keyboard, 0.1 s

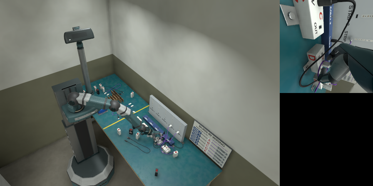R 216 1582 1147, 48 67 -57, 77 -1 64, 19, tips 17 23 106, 17 71 107, 6 43 73. Base. Camera 1617, 1 65 76, 100 -1 0

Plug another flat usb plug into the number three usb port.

> x1
